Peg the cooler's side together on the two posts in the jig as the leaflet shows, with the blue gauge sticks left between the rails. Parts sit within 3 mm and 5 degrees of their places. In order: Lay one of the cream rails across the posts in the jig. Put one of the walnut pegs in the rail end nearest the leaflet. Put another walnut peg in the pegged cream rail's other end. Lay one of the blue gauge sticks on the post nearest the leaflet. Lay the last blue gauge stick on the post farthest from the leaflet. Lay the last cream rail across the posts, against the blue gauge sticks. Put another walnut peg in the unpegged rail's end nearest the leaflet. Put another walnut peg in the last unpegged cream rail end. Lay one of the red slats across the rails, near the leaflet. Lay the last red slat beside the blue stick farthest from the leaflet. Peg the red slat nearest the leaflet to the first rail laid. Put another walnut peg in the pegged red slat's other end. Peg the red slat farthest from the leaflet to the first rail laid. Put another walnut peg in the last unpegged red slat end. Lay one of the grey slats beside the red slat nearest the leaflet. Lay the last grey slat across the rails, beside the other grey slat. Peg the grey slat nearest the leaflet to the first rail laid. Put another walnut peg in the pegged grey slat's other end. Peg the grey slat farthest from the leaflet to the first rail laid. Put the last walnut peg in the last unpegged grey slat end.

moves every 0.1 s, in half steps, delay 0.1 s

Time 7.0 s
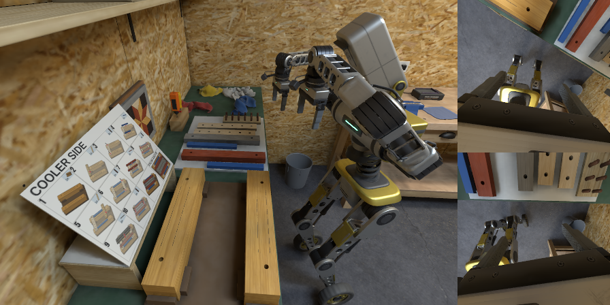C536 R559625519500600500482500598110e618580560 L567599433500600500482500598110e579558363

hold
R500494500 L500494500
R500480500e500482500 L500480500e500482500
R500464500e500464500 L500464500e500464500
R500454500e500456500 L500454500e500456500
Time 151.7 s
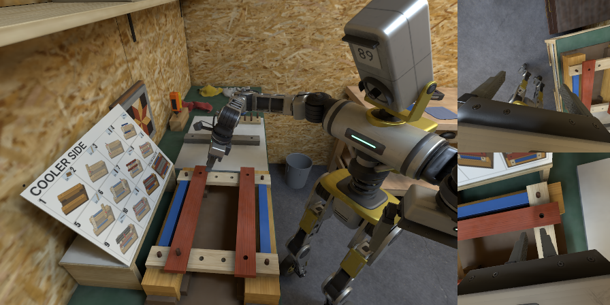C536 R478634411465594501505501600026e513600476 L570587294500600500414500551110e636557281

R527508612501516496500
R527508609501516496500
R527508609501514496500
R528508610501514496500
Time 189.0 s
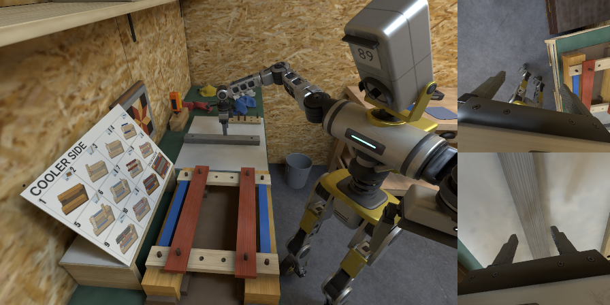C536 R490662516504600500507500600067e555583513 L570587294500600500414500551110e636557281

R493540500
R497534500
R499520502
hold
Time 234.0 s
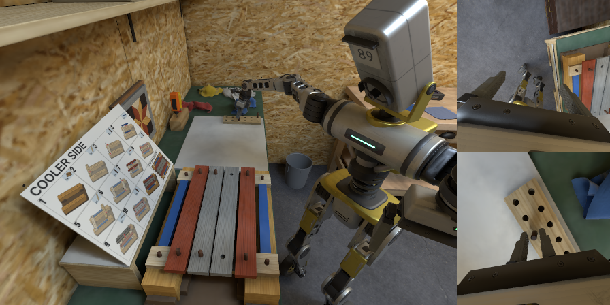C536 R510669571476597510538500592023e572597516 L570587294500600500414500551110e636558281

R500500500500500500477
hold
hold
hold
R500488500
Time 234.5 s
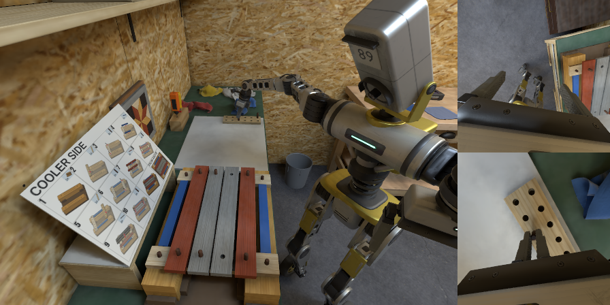C536 R510669571476597510538500592010e572597516 L570587294500600500414500551110e636558281

R500466500
R500440490
R497420473500498500500
R491424444500492500500
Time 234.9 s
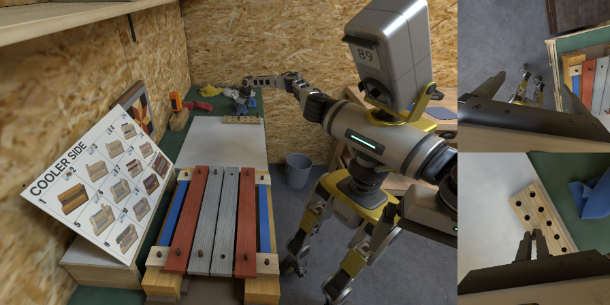C536 R510662571476597510538500592010e575594517 L570587294500600500414501551110e636558281

R487446416500488500500
R484468397500486500500
R483478388498486499500
R481480387497486500500
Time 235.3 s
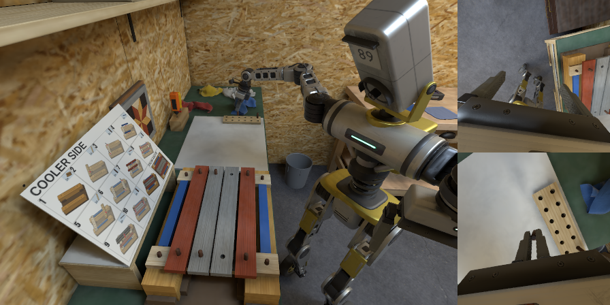C536 R508649554476597509531499595010e584584516 L570587294500600500414501551110e636558281

R484482387497486500500
R485482388497488500500
R485482388498488499500
R485482388498488499500
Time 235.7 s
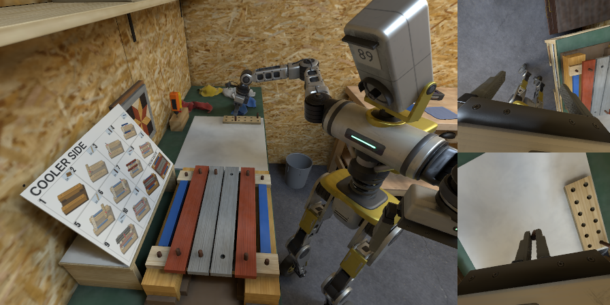C536 R505645533475597506523499597010e588579515 L570587294500600500414501551110e636558281

R484484387500486500500
R487484386499488502500
R488484387497488500500e472500502
R487484389498488499500e460504503
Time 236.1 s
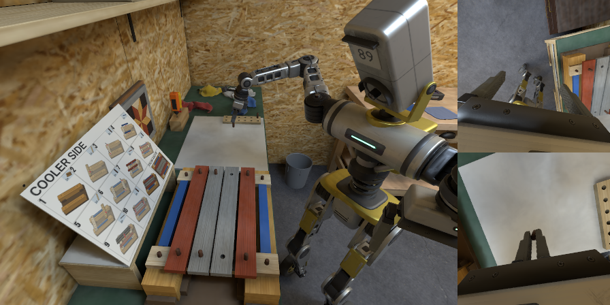C536 R501641509474597504514499599010e585576515 L570587294500600500414501551110e636558281

R487484389500488500500e452504502
R488486387500490500500e444506501
R488486387498490499500
R488486387498490499500
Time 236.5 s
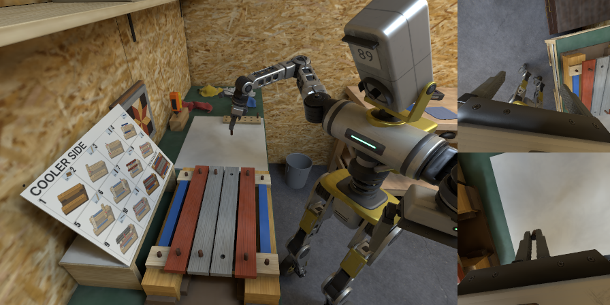C536 R498638482474597502505499600010e575577515 L570587294500600500414500551110e636558281

R490488389499490502500
R490488389499490502500
R491488387500492500500
R491490387500492500500
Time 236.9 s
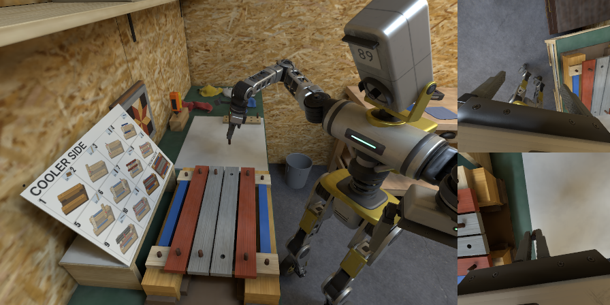C536 R496635457474597499497500600010e557581513 L570587294500600500414500551110e636557281

R493490388498492499500
R493490388498492499500
R493490388500492500500
R494492386500492500500e405542403
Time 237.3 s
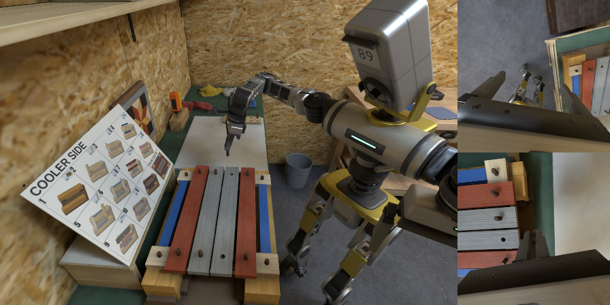C536 R494632433475597498491500600010e532592501 L570587294500600500414500551110e636557281

R494492386499494502500
R495492388499494502500
R497494386500494500500e442512390
R497494386500494500500e452482393
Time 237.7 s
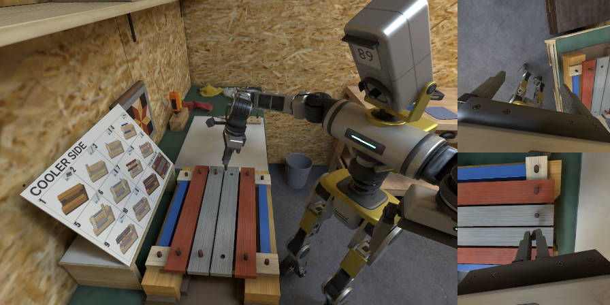C536 R493630409474597497487500599010e514600479 L570587294500600500414500551110e636557281

R497494386499494502500e463472398
R498494387499494502500e472480396
R499496386e481474394
R499498386498496499500e490476399
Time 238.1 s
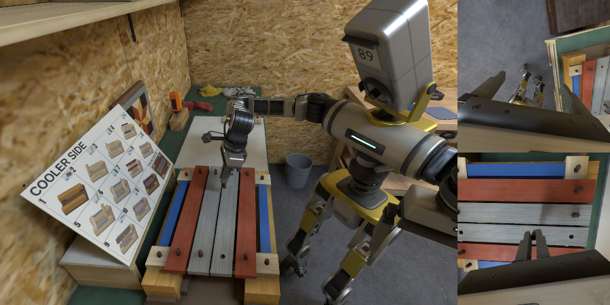C536 R492629384474597496483499598010e505596455 L570587294500600500414501551110e636558281

R500498388e498482397
R500500388497496500500
R501500387
R501500387
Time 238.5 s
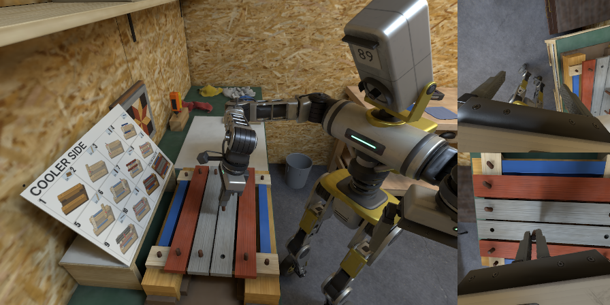C536 R492629360475597496481500598010e504592432 L570587294501600500414501551110e636558281

R501500387499498502500
R500500401
R500500426
R499500454497498500500
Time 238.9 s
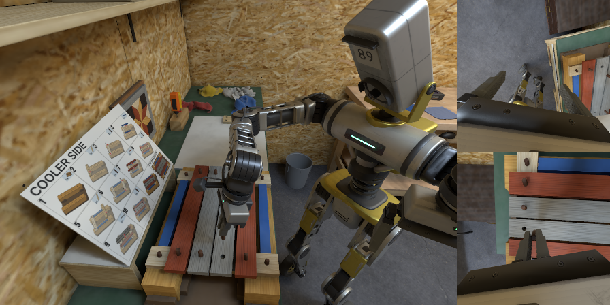C536 R492629336475597496480499598010e511590409 L570587294500600500414500551110e636558281

R499500482
R498500496
hold
hold
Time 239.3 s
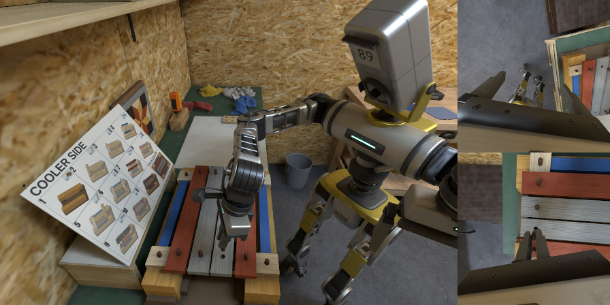C536 R492629330474596494479500598010e514589404 L570587294500600500414500551110e636558281

hold
R499512502
R499522502
R497530500
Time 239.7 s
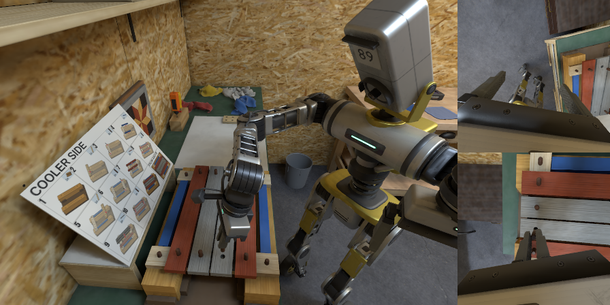C536 R492629330474597494479500598010e514590404 L570587294500600500414500551110e636558281

R497534500
R500534500
R500530500e498508499
R501524498
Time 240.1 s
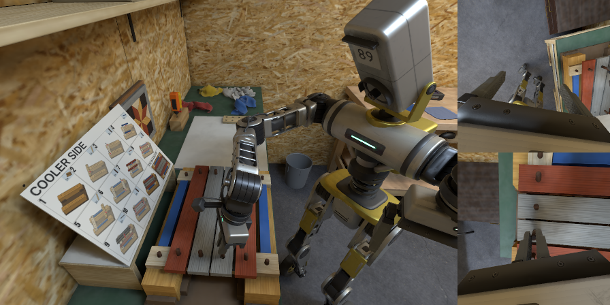C536 R491637330475597494479500598010e514594404 L570587294500600500414500551110e636558281

R503522500
R503522500
R501520498
R501518498
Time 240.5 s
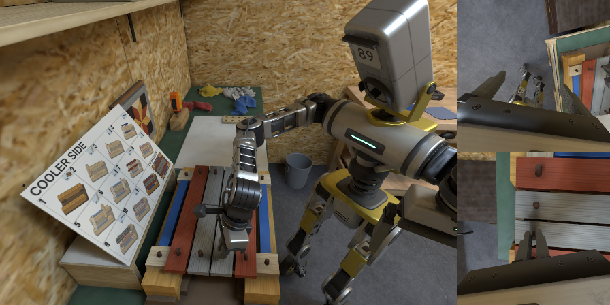C536 R492641330475597494479500598010e514595405 L570587294500600500414500551110e636557281

R500514500
R500508500
hold
hold
R500502500501500498516
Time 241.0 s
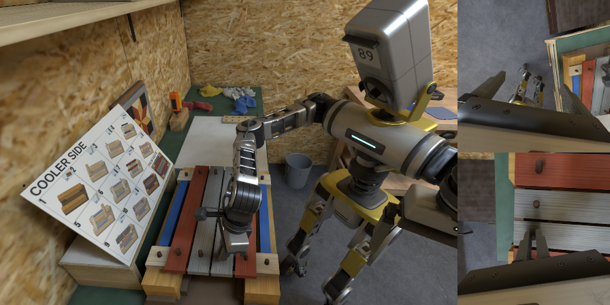C536 R492644330474596494479500598010e514597405 L570587294500600500414500551110e636557281

hold
hold
hold
R500486500
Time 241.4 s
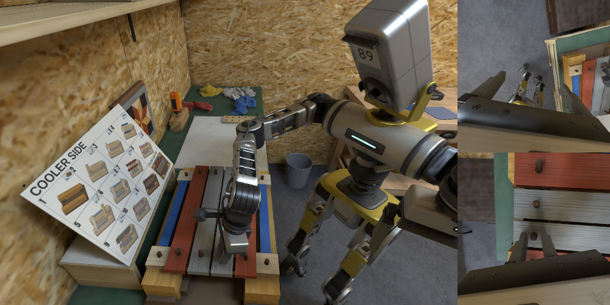C536 R492644330475597495479500598026e514597405 L570587294500600500414500551110e636557281

R500466500
R499452519500502500500
R498448553500504500500
R495462585501508498500
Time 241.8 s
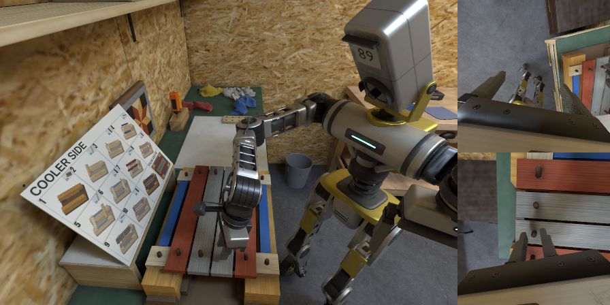C536 R492638331475597495479500598026e513594406 L570587294500600500414500551110e636557281

R494482602500510497500e462498596
R496498611500510497500e466502607
R498502615502510497500
R499504616502510497500
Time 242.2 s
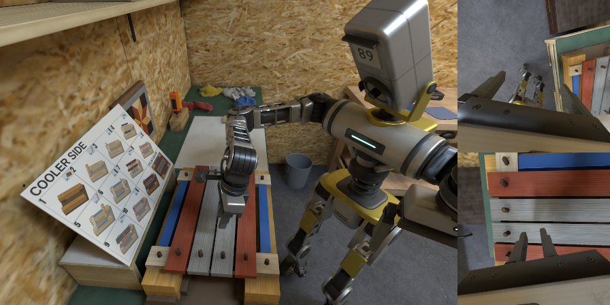C536 R491633352475597496485501599026e506593425 L570587294500600500414500551110e636557281

R501504614502512497500
R502504616502512497500
R503504614501510496500
R503506614501510496500
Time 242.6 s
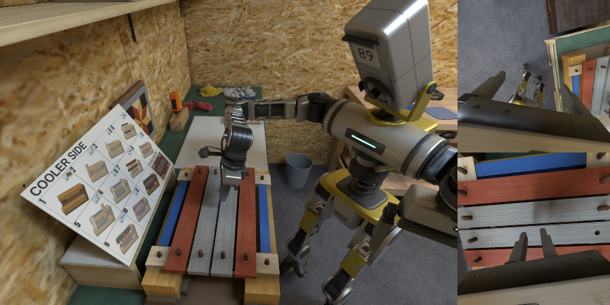C536 R491634376477597498493500600026e504596448 L570587294500600500414500551110e636557281

R505506615502512497500
R508506615501512498500
R509506613500512497500
R509508613501510496500
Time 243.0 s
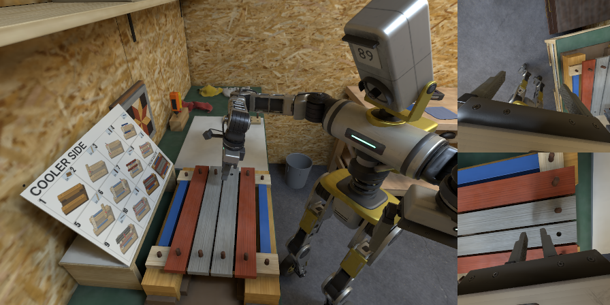C536 R492635401478598500501500600026e510596471 L570587294500600500414500551110e636557281

R509508613501510496500
R512508613501510498500
R513508611501510498500
R514508609500512497500
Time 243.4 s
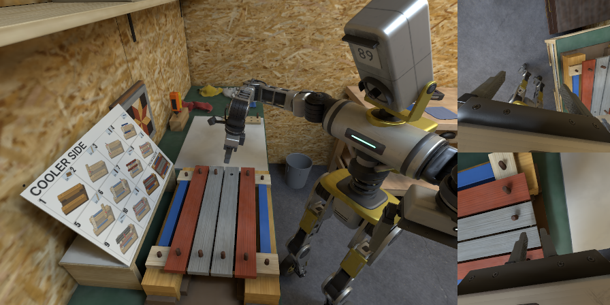C536 R494636422480598501508501600026e524594494 L570587294500600500414500551110e636557281

R516508611501512496500
R517510612501510496500e602476560
R518510610500510497500e608484552
R520510609501510498500e605484540
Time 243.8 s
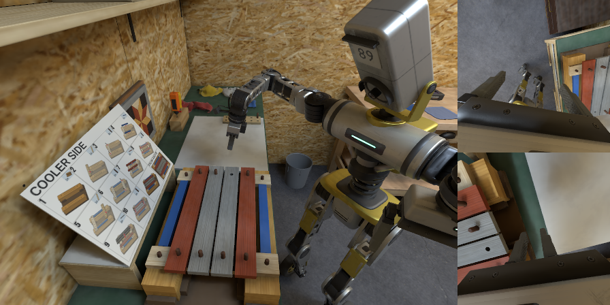C536 R498638450483598503517500599026e546588509 L570587294500600500414500551110e636557281

R521512610501510498500
R523512611500512497500
R524512609500512497500
R525512608501510498500
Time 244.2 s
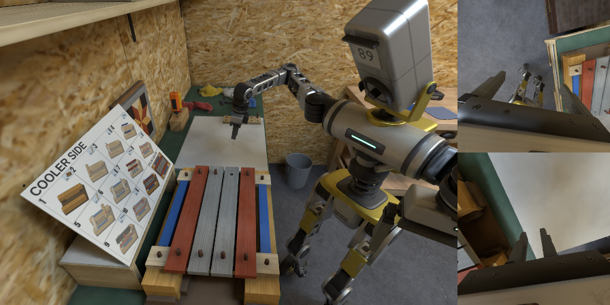C536 R502640470484599504523500597026e569584516 L570587294500600500414500551110e636557281

R527514609501510498500e574496500
R528514607500510497500e568500498
R529514606500510497500e558500495
R531514607501512498500e549500494
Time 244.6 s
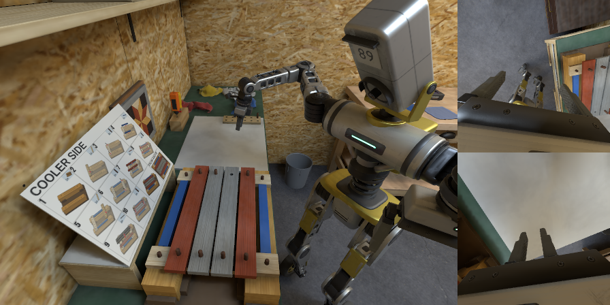C536 R509644497486599504532500595026e585582516 L570587294500600500414500551110e636557281

R534516606501512498500e542504494
R535518605500510497500
R535518605500510497500
R538518604500510497500
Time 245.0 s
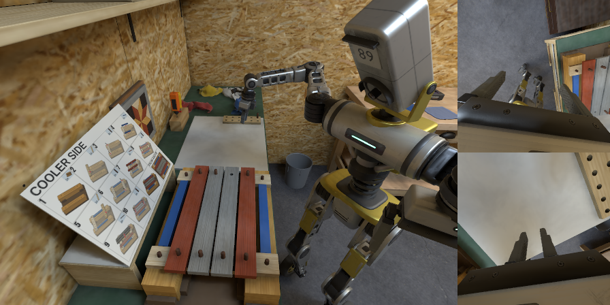C536 R516647520488599505539500592026e594583514 L570587294500600500414500551110e636558281

R539518603501510498500
R539518603501510498500
R540520601500510497500
R543522601500510497500e493522502
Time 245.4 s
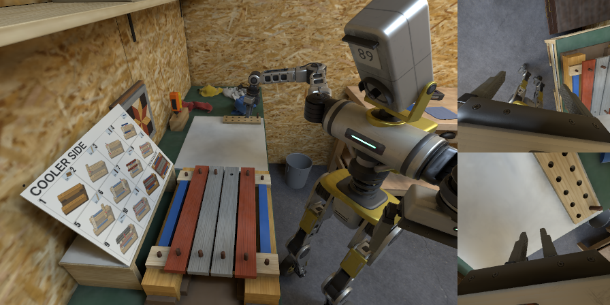C536 R525651542490599505546500589026e597585514 L570587294500600500414500551110e636557281

R544520602501510498500e486526505
R544520599500510500500
R542522598500510497500
R538520587500510497500
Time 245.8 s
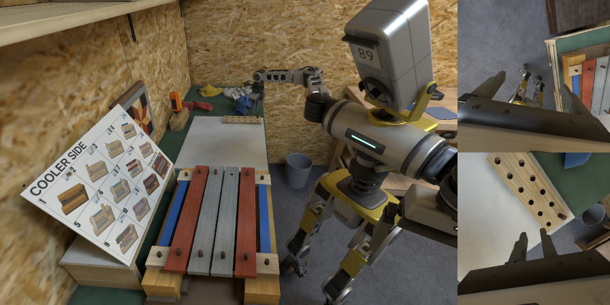C536 R533655561491600505552500586026e594590515 L570587294500600500414500551110e636557281

R528514567501508498500
R516508542
R507502518
hold
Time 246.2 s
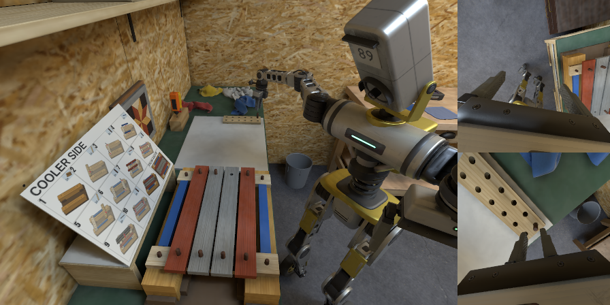C536 R541659578493600504557501582026e584594516 L570587294500600500414500551110e636557281

hold
hold
R498522499500500500497
R498544499
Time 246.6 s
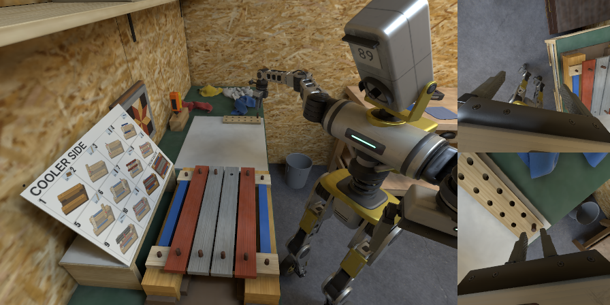C536 R542659579493600505557500582026e584594516 L570587294500600500414500551110e636557281

R497550500
R499542502
R500524500
R500508500
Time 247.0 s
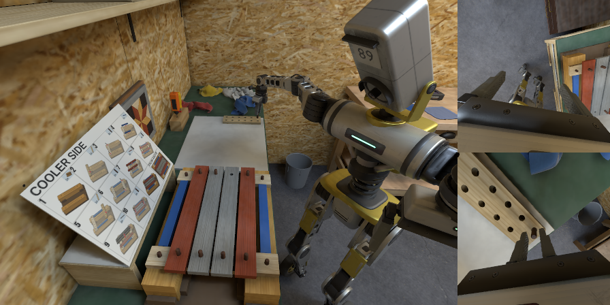C536 R541668579493600505557500582023e582599516 L570587294500600500414500551110e636557281

hold
hold
R500500500500500500477
hold
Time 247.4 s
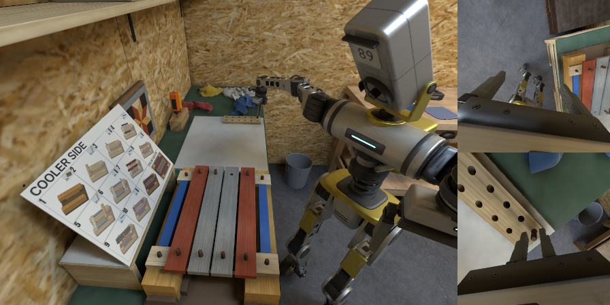C536 R541669579493600505557500582018e582600516 L570587294500600500414500551110e636557281

hold
hold
R501488498
R501468498
R499444492
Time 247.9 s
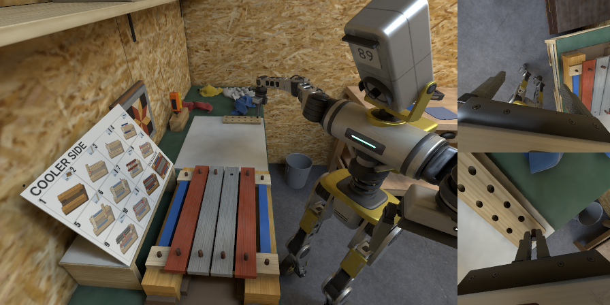C536 R541668579493600505557500582011e582600516 L570587294500600500414500551110e636557281

R491422479
R484422454
R474444424500496500500
R467466406
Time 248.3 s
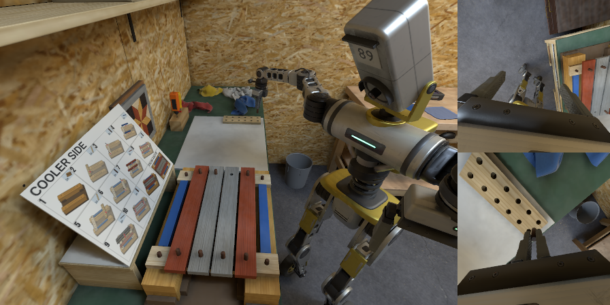C536 R540654574493600505557499582011e589591516 L570587294500600500414501551110e636557281

R464476400497496500500e538468488
R466480398497494500500
R467482396
R467482396497496500500
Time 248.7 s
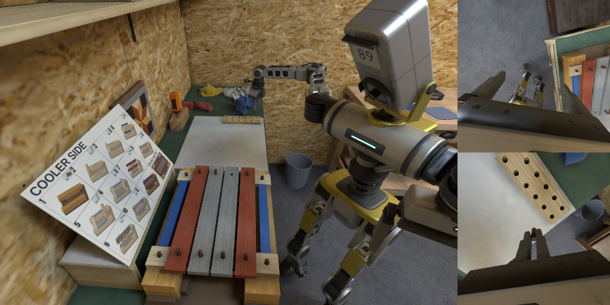C536 R532647553493600506554499584011e598584514 L570587294501600500414501551110e636558281

R467482396497494500500
R467482396
R467482396500496500500
R467482396500494500500
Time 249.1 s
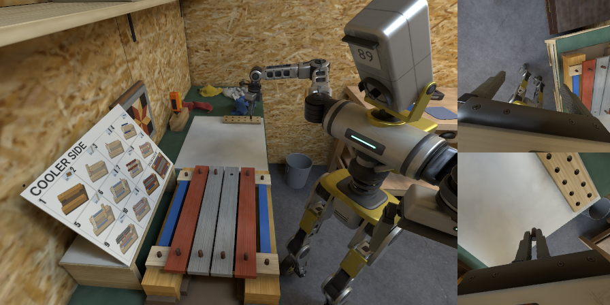C536 R525643531493600505551500586011e599579513 L570587294500600500414501551110e636558281

R467482396497494500500e474494506
R467482396497496500500e467500508
R468482398497496500500e457500508
R470484396500496500500e451498509
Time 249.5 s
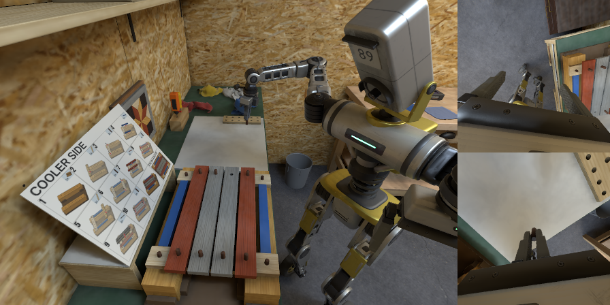C536 R518639509492600505548500588011e594577514 L570587294500600500414500551110e636557281

R472484396500496500500
R472484396500494500500
R471484397498494499500
R471486397497496500500
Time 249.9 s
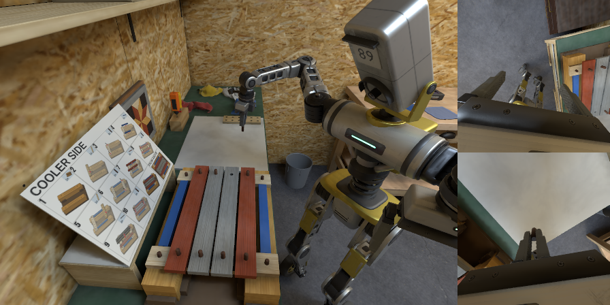C536 R512635486492600505545499589011e581577515 L570587294500600500414500551110e636557281

R475486395497496500500
R475486395500494500500
R476488393500494500500
R478490395500496500500
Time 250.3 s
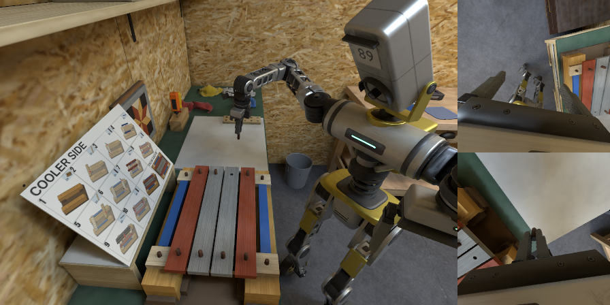C536 R506632464492600504542500591011e560580513 L570587294500600500414500551110e636557281

R478490395500496500500
R481490394500496500500
R485492392499494502500
R488496392e405542413
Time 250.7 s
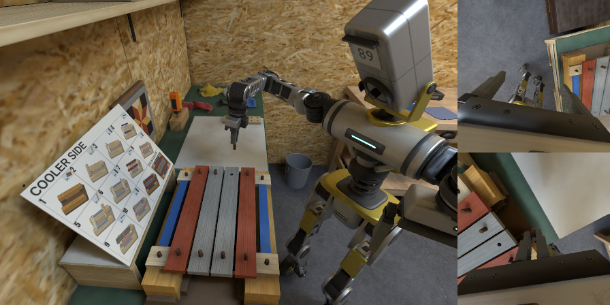C536 R501630441492600504539499592011e535590503 L570587294500600500414500551110e636557281

R489498393500496500500
R493498405500496500500
R496500428498496499500e459506440
R499500457e479492467
